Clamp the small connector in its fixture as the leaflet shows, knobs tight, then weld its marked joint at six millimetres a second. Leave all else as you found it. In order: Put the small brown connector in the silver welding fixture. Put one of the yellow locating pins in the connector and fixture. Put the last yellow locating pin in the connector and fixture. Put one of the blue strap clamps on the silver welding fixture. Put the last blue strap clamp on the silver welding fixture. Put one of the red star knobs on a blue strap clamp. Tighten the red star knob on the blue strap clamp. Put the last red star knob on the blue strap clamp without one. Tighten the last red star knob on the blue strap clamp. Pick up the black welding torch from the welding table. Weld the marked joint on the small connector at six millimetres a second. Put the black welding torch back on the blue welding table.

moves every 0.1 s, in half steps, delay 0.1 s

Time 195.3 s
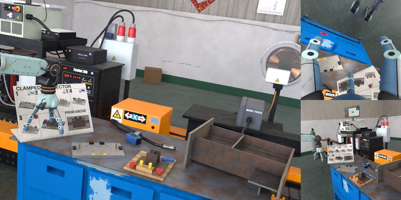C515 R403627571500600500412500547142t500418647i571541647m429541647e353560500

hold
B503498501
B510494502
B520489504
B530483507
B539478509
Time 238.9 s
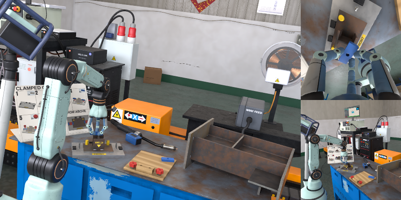C515 R444650625501600500514500401023t500473647i511510644m487510644e420560545

R414526495501482503500
R432548496501486503500
R463548499499492502500
R488536500
R500518500501500503500i497492497m502494498
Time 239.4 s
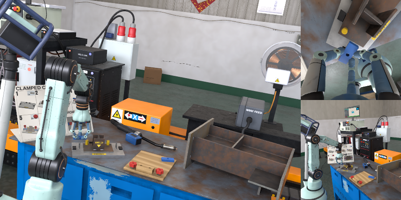C515 R430660624501600500525499403023t500473647i511510644m487510644e422560546

R500506500
hold
hold
hold
R501506498512500507500
R502514497522498513500
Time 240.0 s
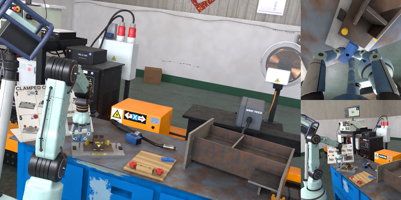C515 R429661624498600503525504403023t500473647i511510644m487510644e421560545

R503516495518498509500
R501516498t500511496i498491497
R501520503
R500524500
R500526500
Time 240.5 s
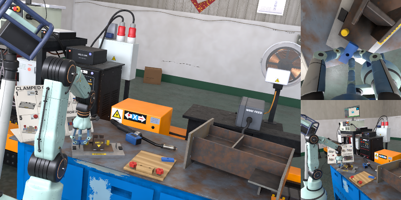C515 R430666624494599511526512404023t500473647i511510644m487510644e420560543

R500524500
R500514500
R500504500t500508497i497496498m503497498
Rt500503499i499499500m501499500
Rt500499500i501501500m499501500
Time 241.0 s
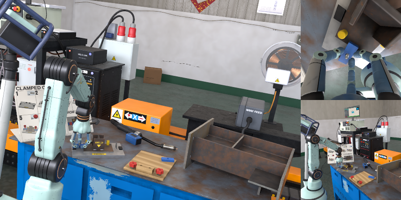C515 R430670624494599511526512404022t500472647i510510644m488510643e421560545

Rt500497500i504502501m496502501
Rt500495500i506502501m494502501
Rt500493500i516506502m487505502
Rt500496500i514505502
Rt500501499i513504502m489504502
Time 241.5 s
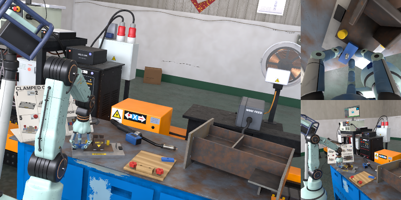C515 R430670624494599511526512404036t500466647i517513644m481513644e421560545

Ri513504503
Rt500503500i513505503m497501501
Ri513505503
Ri514506504
Ri514506504
R502498501i515507504
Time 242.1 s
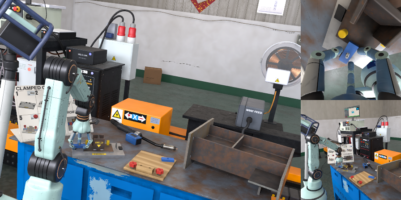C515 R430669624495599511525512404045t500468647i525514645m473516646e421560545

R502458501i515507504
R507418500i512506503
R532410498500502500500i497499500
R561426500497504501500t500499500i492497499
R586460501496504500500i491496498
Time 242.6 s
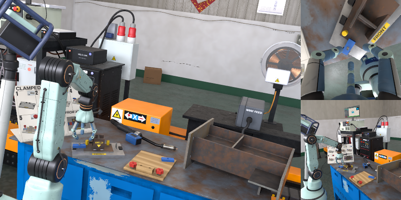C515 R439651624494599511524512404051t500468647i532518648m473516646e418560538

R605486500497504498500
R610500499497506498500
R609502498495506497500m499500501
R612502500495506497500m499500500
R612502500496504495500
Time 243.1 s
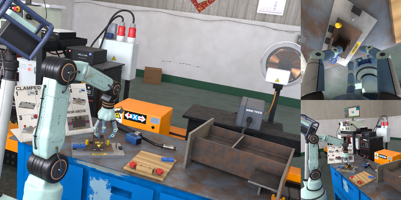C515 R468650623495600508519508402050t500467647i529516647m472516647e420561550

R611502497496504495500
R611502497497506498500
R610502499497506498500
R612502500496506495500
R610502499496506495500
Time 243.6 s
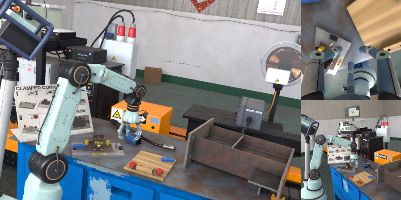C515 R498650621497600505515505401050t500467647i529516647m472516646e434565563

R610502499t500499500m499501500
R610502499498504496500
R610502499496506495500
R610502499495506497500
R610504499497506498500i501501500
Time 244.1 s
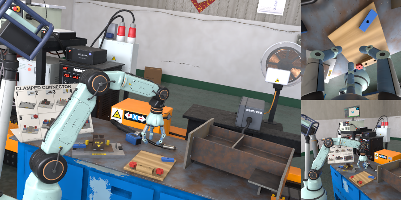C515 R528650620498600501510501401051t500466647i529516647m471517646e454576573

R602520498498504496500
R585534498498504496500
R549538500
R516532500
R500518500
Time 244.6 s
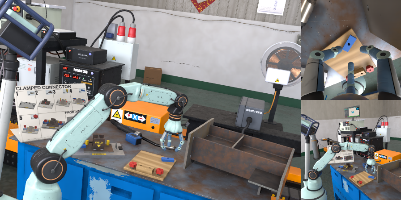C515 R543657619500600500508500400052t500466647i530517647m471517646e468587577

R499506502
R499502502
hold
hold
hold
R500536500
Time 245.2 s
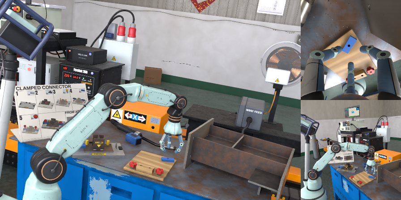C515 R543658619500600500508500400052t500466647i530517647m471517646e468587577

R500568500
R500566500
R500546500
R498524499
R498510499
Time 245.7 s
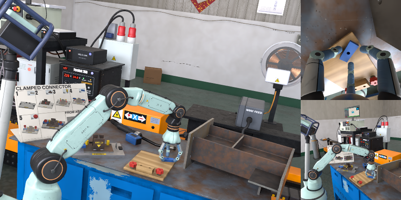C515 R543672619500600500508500400052t500466647i530517647m471517646e469589578

hold
R500500500
Rt500506500i496497500m504498500
hold
Rt500506500i496498500m504498500
Rt500506500i496498500m504498500
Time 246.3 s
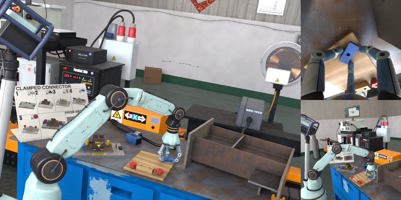C515 R543672619500600500508500400044t500471647i527515647m474515646e469589578

Rt500506500i496498500m504498500
Rt500501499i496498500m504498500
Rt500499499i496497500m501499500
Ri495497500m499500500
Ri495497500
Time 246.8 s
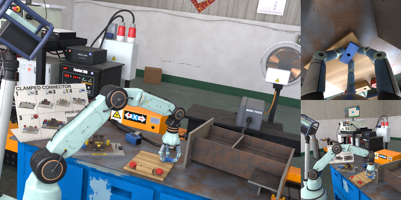C515 R543672619500600500508500400037t500473647i522513647m477514647e469589578

Rt500504499i497498499m503497499
Rt500508498i495496497m508495497
Rt500511496i491494495m512493495
Rm509494496
Ri493493496m506493497
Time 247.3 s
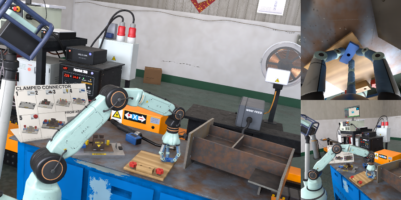C515 R543672619500600500508500400028t500475646i516512645m483513644e469589578

Rt500509497i496492498m502493499
R500496500i497492498
R500484500
R500464500i498492498m502493498
R500432500
R497410501
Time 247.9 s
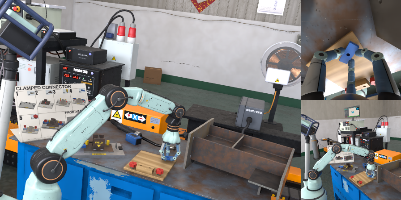C515 R543667619500600500508500400028t500474647i516511645m483511645e468587577

R475414506i499492497m501493498
R449434511500496500500
R421460518500494500500
R406486520499492502500t500511496i500492499m500493499
R399498521499492502500
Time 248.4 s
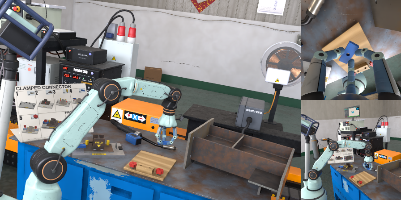C515 R530650623501600500511500401028t500473647i516510644m483511645e456578575

R400498522500492500500
R400498522502492501500
R400498522501492503500
R400498522499494502500
R400498522499494502500
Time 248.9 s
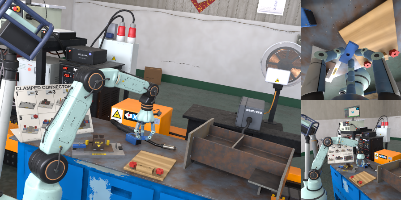C515 R500650630501600500519500402028t500473647i517510645m483511645e439569570

R399498523501492503500
R403504521502492501500
R417526517500494500500
R436548513499496502500
R467548508501498503500
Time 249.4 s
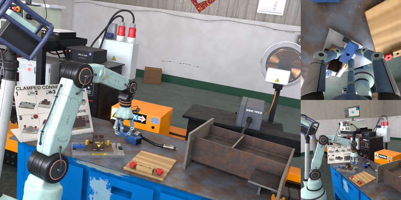C515 R477655636501600499525499403028t500473647i517510645m483511645e431566567

R489536503m499493499
R500518500
hold
hold
hold
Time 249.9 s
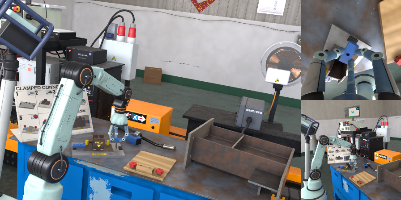C515 R475660636500600500525500403028t500473647i516510645m483511645e431567568

hold
R502506497511502505500
R503512495522504506500
R501514494516502505500
R499516497506500501500
R501520503
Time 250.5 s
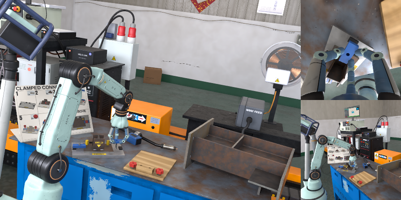C515 R475663635497599510523511403028t500473647i516510645m483511645e431565565

R500524500
R500524500
R500522500
R500514500
R500506500t500509497i499496499m500496499
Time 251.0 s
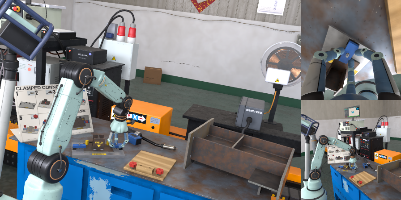C515 R476669636497599511523511403028t500473647i516510645m483510645e432566567

Rt500503499i500498500m500498500
Rt500499500i501501500m499501500
Rt500497500i503502500m497502500
Rt500496499i505503500m495503500
Rt500494499i512506501m490505501
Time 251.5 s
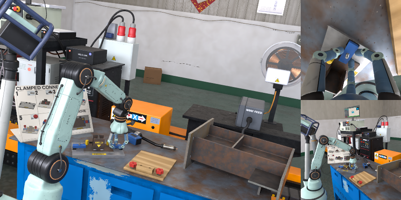C515 R476669636497599511523511403033t500470647i518511645m481512645e432566567

Rt500496499i513506501m492504501
Rt500499500i513506502m492503502
Rt500502500i505502501m493503502
Ri499500500m493503502
R498502499i497499500m492503502
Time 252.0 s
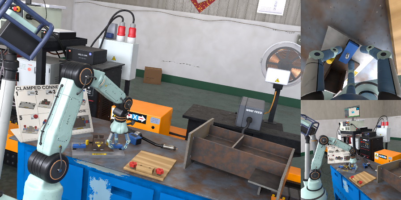C515 R476669636497599511523511403048t500467646i531517647m476514645e432566567

Rm492504503
Ri499499500m491504503
R500496500
R500460500m492504503
R502420497
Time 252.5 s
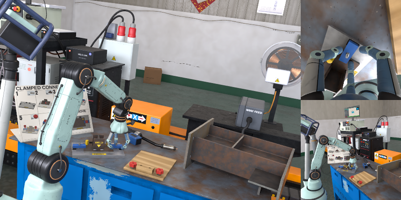C515 R476666636497599511523511403051t500468646i528516646m468518648e431566566

R512410479500490500500m502499499
R525428459498476499500t500499500m504498498
R537458438495460497500
R548484421494448494500i501500500
R553496413494444494500m501500500
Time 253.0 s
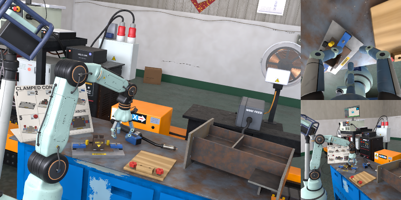C515 R483650622497600508550508414050t500467646i528516646m470517647e427563558

R553498413493444496500t500499500i501501500
R552502410491444495500
R553504413494444494500
R550516418494448494500
R541528432494456494500
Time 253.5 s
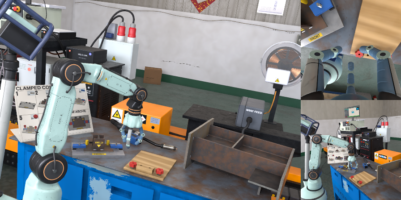C515 R496651598499600502586502449051t500466646i529517646m471517647e425562555

R526534457495474497500
R509532485
R501520498498498499500
hold
hold
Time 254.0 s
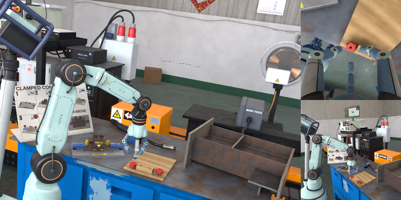C515 R499657593500600500592500460051t500466646i529517646m471517647e427563556

hold
R500502500
hold
hold
hold
R498532499t500502500i498499500m503498500
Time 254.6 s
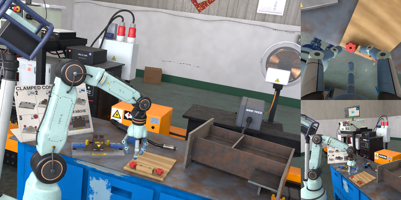C515 R499657593500600500591500460051t500466646i529517646m471517647e427563556

R499562497t500505499i493496498m507496498
R501564498t500502499i498498499m503498499
R500546500t500506499i493496498m507496498
R499524502t500499501i502501501m498501501
Rt500499501
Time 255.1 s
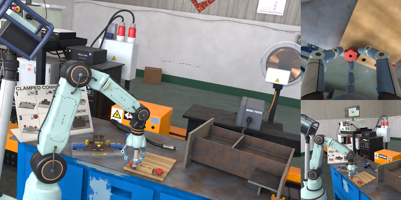C515 R499670593500600500591500460039t500471646i524513645m477513645e432564559

Ri503503502
Rt500504501i497499501m503498501
Rt500505500m504498500
Rt500505500i495497500
Rt500506500i495497500m505497500
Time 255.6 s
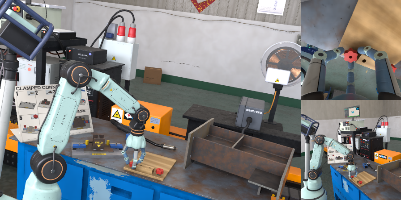C515 R499670593500600500591500460036t500474647i523513647m478513647e432564559

Rt500505500i495497500
Rt500501500i495497500m502499500
Rt500503498i496498498m504498498
Rt500508496i491495495m509494495
Rt500511496i488494494m513492494
Rt500509497i490495495m510494495
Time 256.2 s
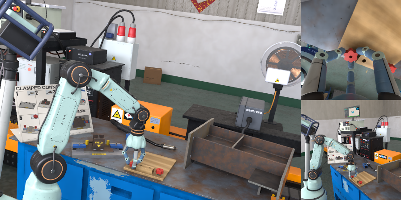C515 R499670593500600500591500460032t500476646i521511647m479512646e432564559

Rt500508497m510494496
hold
hold
R501482498
R501460498
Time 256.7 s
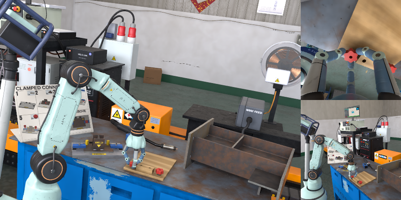C515 R499670593500600500591500460031t500477646i520511646m479512647e432564559

R500428500
R497408501500498500500
R488420504500482500500
R480448509500466500500t500509496i489494495m512492494
R474470512499450502500t500510496i488493495m513492494
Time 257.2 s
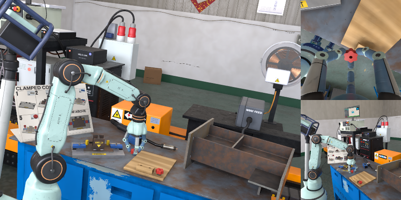C515 R498651593500600500595500468031t500477646i520512646m479512647e423562554

R471488513499438502500t500511496i487492494m514491493
R470496515500434500500
R467500515500434500500
R466500514500434500500
R466500514500434500500
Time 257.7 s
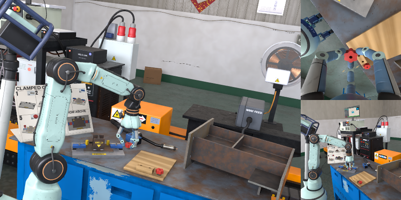C515 R489648597500600500596500527031t500477646i520511646m479512646e419561551

R467500515499436502500
R467500515499436502500
R467500515502434501500
R466500514502434501500
R466500514499434502500
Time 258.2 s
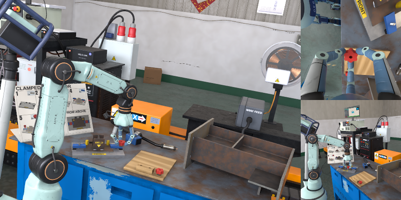C515 R480648602500600500558500582031t500477646i520511646m479512646e416560548

R465500516499434502500
R467500515500436500500
R467498515502436501500
R466498514502434501500
R466500514500434500500
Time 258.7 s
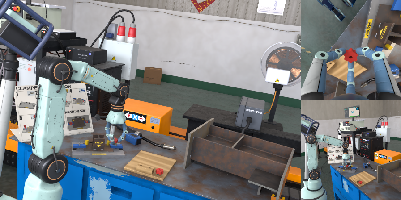C515 R470648606500600500499500600031t500477646i520511646m479512646e415560544

R466500514500434500500
R467500515499434502500
R467500515499434502500
R466500517502434501500
R466500514502436501500
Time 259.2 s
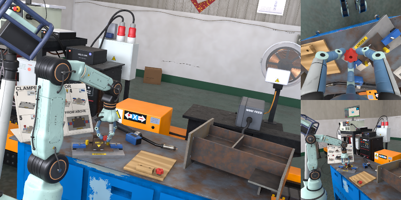C515 R462648610500600500445500584031t500477646i520511646m479512646e415560542

R466500514500436500500
R467500515500434500500
R467500515502434501500m515492493
R466498514501436503500
R466498514499434502500
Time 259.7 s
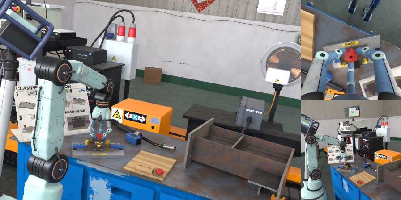C515 R453648615500600500407500536031t500477646i520511646m479512646e416560540

R467500515500434500500
R467500515500434500500
R466500514502434501500
R466500514502434501500
R466500514500434500500
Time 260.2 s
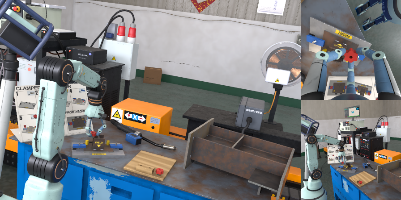C515 R443648620500600500405500468031t500477646i520511646m479512646e418560540

R467500515500436500500
R466500517502436501500
R467500515502434501500
R468502514499434502500
R471508513499436502500
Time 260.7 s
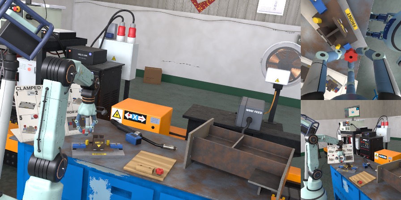C515 R435648623500600500437500422031t500477646i520511646m479512646e420560542

R474526512500446500500i487494495
R476542509502462501500
R485542505502478501500
R496532502
R500518500
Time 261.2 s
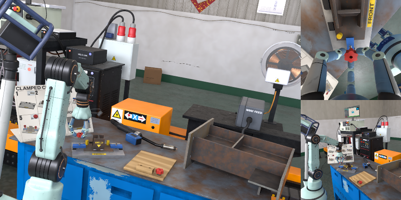C515 R429657626500600500470500405031t500477646i520512646m479512646e422560546

hold
R500502500
hold
R500500500
hold
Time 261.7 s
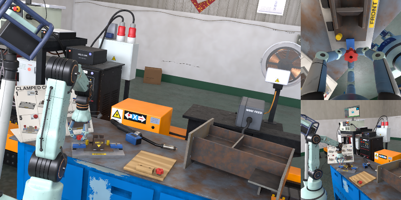C515 R429658626500600500470500405031t500477646i520512646m479512646e422560547

hold
R500508500
R500516500
R500518500
R499516502501500498500
R500514500
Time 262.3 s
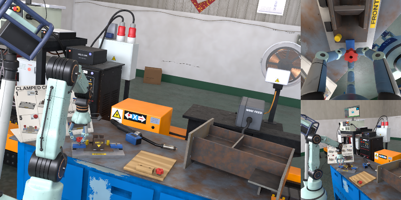C515 R429662626500600501470501405031t500477646i520512646m479512646e422561548

R500514500
R500508500
hold
Ri488492494m515492493
hold
R500502500500508500500
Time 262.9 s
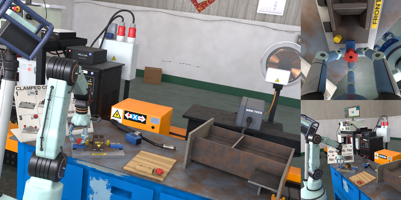C515 R429663626500600501470501405030t500477646i520512646m479512646e422561549

R500502500500546500500
R500502500500588500500
R502502501500608500500
R502502501499612502500
R503502499499612502500i486494494m513490493
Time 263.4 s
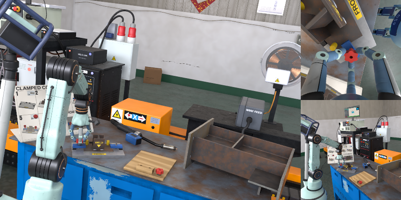C515 R429663626500600500413501451031t500477646i521511646m480513646e422561549

R501502498500612500500
R500502500498612499500
R502502501500612500500
R502502501500610500500
R501502498500612500500
